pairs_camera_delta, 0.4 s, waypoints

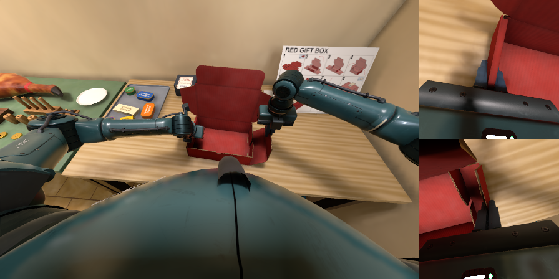R 228 -24 541, 9 58 81, 98 8 -17, 2. L -70 -26 642, 9 8 99, 99 13 -9, 9. Base. Head 7 55. Camera 533, 0 -58 -81

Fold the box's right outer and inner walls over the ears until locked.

R: position x=-54 y=-20 z=-13 rotation rx=-0.9 ry=+3.1 rz=-2.5 grip=-2 | L: position x=+1 y=+1 z=+2 rotation rx=+0.8 ry=+0.0 rz=-0.4 grip=-1 | base forward=+0 left=+0 turn_left=+0.0
